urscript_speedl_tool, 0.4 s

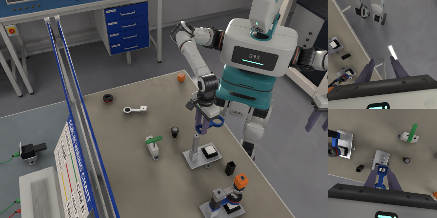R 168 913 748, 0 100 1, -51 0 86, 33. L 622 845 701, 0 100 0, 100 0 7, 60. Base. Camera 1135, 1 73 69, 100 -1 0

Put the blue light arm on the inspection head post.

speedl(in_tool([0.046, -0.010, 0.024, 0.00, 0.01, 0.29]), a=5) # right
rq_move(255) # right
speedl(in_tool([0.000, 0.000, 0.000, 0.00, 0.00, 0.00]), a=5) # left
rq_move(135) # left
set_base([0.000, 0.000, 0.000])
